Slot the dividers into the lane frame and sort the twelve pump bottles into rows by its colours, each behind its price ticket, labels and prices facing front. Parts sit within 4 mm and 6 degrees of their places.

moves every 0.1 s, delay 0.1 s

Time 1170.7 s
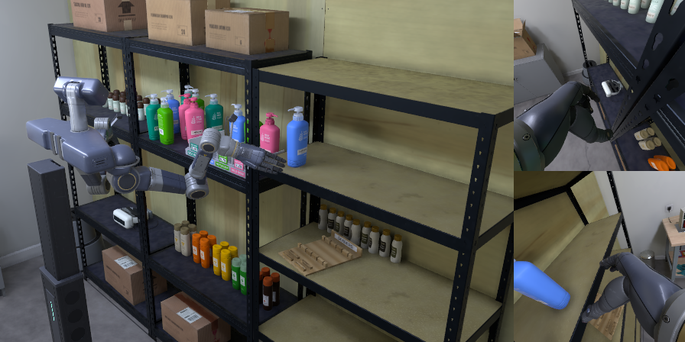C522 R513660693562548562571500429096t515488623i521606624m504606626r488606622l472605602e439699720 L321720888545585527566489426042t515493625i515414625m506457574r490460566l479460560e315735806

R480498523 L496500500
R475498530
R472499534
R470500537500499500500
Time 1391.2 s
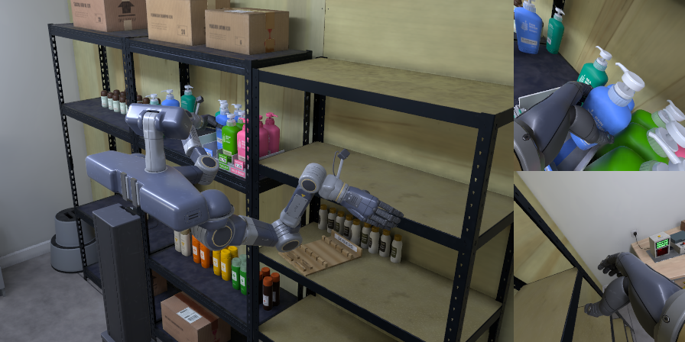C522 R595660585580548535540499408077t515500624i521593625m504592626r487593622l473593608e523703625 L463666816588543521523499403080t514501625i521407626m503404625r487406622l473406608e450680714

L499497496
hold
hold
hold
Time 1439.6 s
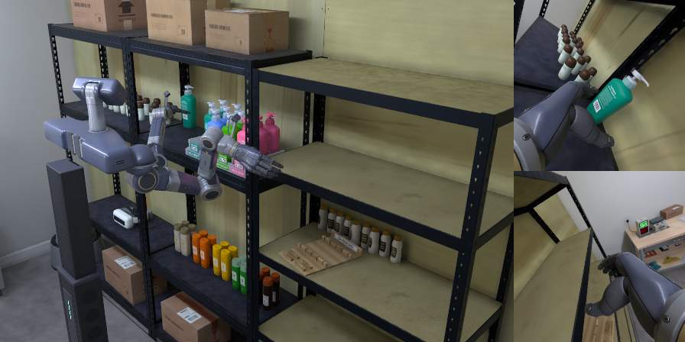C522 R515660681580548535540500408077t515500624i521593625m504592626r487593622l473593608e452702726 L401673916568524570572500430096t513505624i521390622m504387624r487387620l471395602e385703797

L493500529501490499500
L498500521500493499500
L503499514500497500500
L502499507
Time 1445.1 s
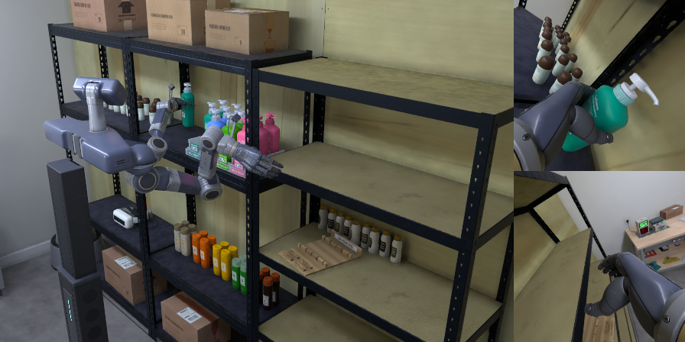C522 R515660681580548535540499408077t515500624i521593625m504592626r487593622l473593608e452702726 L408667927579523557559500419084t513500625i520400626m504402625r487402622l472404606e384692805

L500493473500517500500
L501494471500518500500
L501494470500519500500
L501494471500519500500
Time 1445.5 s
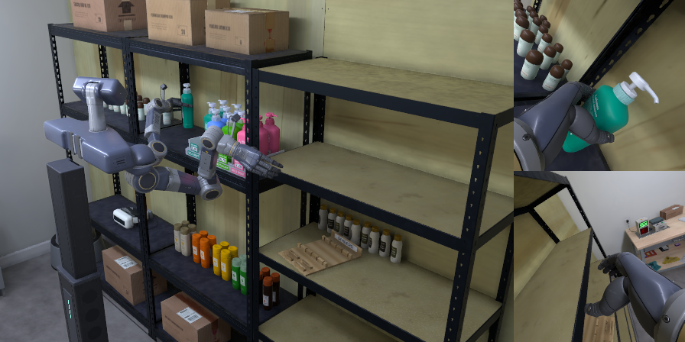C522 R515660681580548535540500408077t515500624i521593625m504592626r487593622l473593608e452702726 L409665914591523535535500407084t515500625i520399626m504402625r487402622l472404606e383695805

L501494471500519500500
L501495472500519499500
L501495472500518499500
L501495472500518500500
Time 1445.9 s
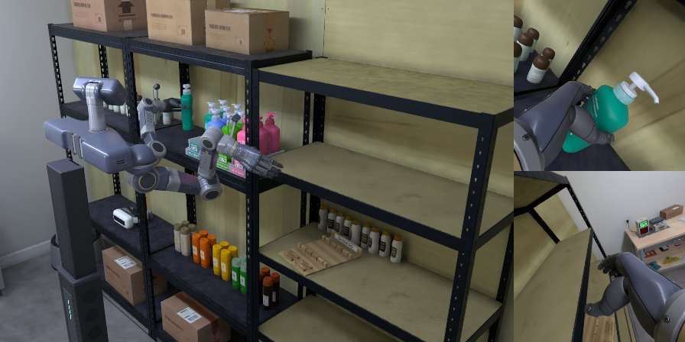C522 R515660681580548535540499408077t515500624i521593625m504592626r487593622l473593608e452702726 L411664901597522508508500400084t515500625i520399626m504402625r487402622l472404606e381696807

L501496471500519500500
L502496471499519499500t504455494m500514500r501507501
L502496472499518499500
L502497472500519500500
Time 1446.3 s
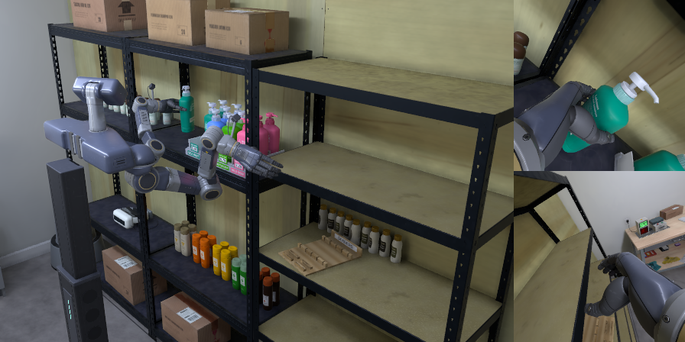C522 R515660681580548535540500408077t515500624i521593625m504592626r487593622l473593608e452702726 L412663888596522481481500402084t515500625i520399626m503402625r487402622l472404606e380694810

L502498472500519500500
L502498472500518500500e498492505
L502499472500518500500e499493503
L502500472500518500500e498494504
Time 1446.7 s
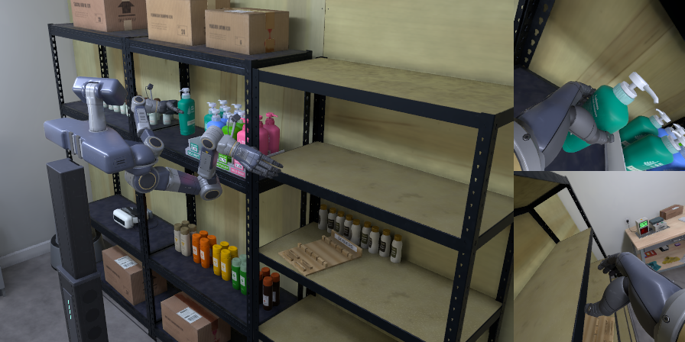C522 R515660681580548535540499408077t515500624i521593625m504592626r487593622l473593608e452702726 L413663875587522455454500411084t515500625i520399626m503402625r487402622l472404606e379692812

L501502473500518500500
L501502473500518500500
L501502473500518500500
L502502473500518500500e492509505
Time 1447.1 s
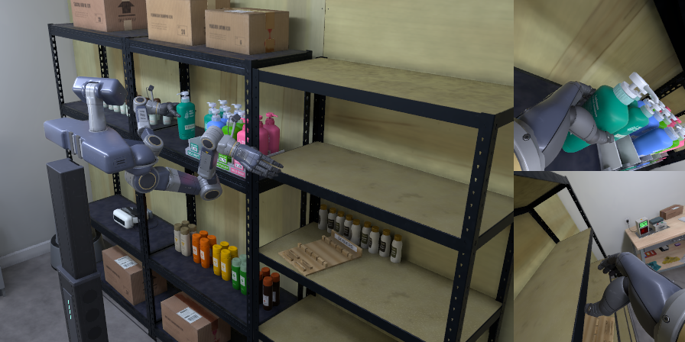C522 R515660681580548535540500408077t515500624i521593625m504592626r487593622l473593608e452702726 L413665863571522433431500427084t515500625i520399626m503402625r487402622l472404606e378690813

L502503473500518499500t503455494i501518503e481525510
L502504475500517500500e476529510
L501503478499514500500e478522509
L500502481499512500500e483515506
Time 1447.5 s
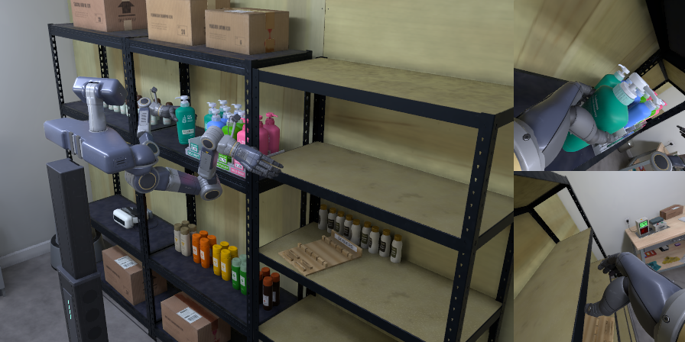C522 R515660681580548535540500408077t515500624i521593625m504592626r487593622l473593608e452702726 L414667851552522417415500447084t513499625i520399625m503402625r487402622l472404606e370701817

L500501484499510499500e487510505
L500500487500508499500e491506504
L500499491500505500500e494503503
hold
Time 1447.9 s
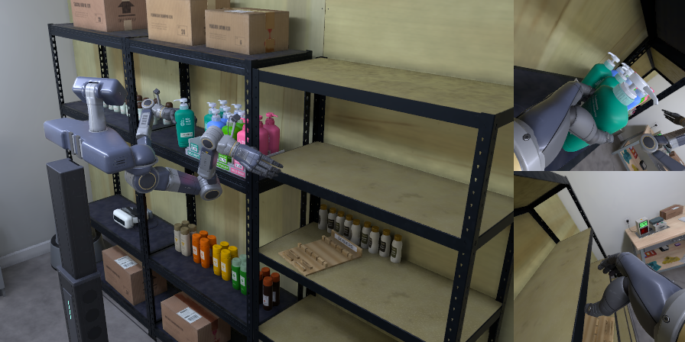C522 R515660681580548535540500408077t515500624i521593625m504592626r487593622l473593608e452702726 L414669846541521411409500458084t513499625i520399625m503402625r487402622l472404606e365704818

hold
hold
L499501497
L500505496501500500500e496506499
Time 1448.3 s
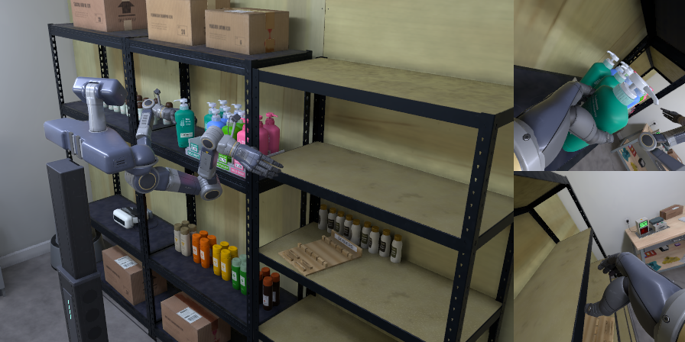C522 R515660681580548535540499408077t515500624i521593625m504592626r487593622l473593608e452702726 L414669846541521411409500458084t513499625i520399625m503402625r487402622l472404606e365705818

L500506496e494507500
L499504498t506455494i500517503m501515500r500507501e494505501
L499503498e494504501
L499502498e494504502
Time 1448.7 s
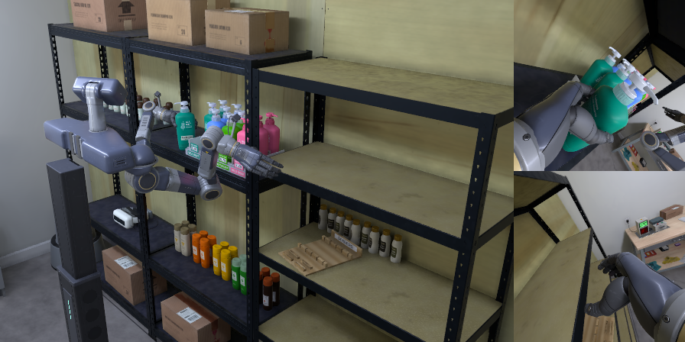C522 R515660681580548535540500408077t515500624i521593625m504592626r487593622l473593608e452702726 L415672845541522411409500458084t514499625i519399625m503402625r487402622l472404606e363708818

Le497501501
L498499499
hold
hold
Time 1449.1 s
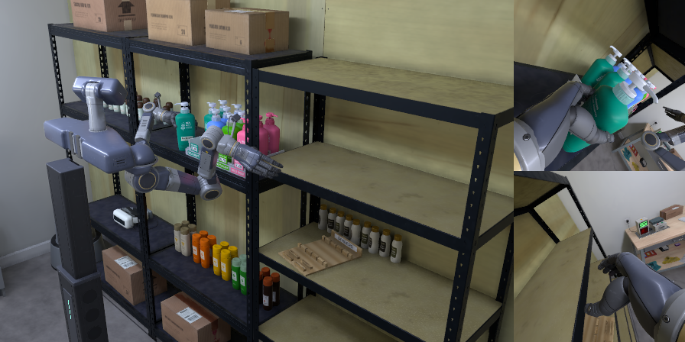C522 R515660681580548535540500408077t515500624i521593625m504592626r487593622l473593608e452702726 L415673845541522411409500458084t515499625i519399625m503402625r486402622l472404606e362709818

L499499498t502471498i501513503m501509500r501505501
Lt501488501i500504501m500504500r500502500
Lt500501500i500499500m500499500r500499500l500499500
Lt500501500i500499500m500498500r500498500l500498499
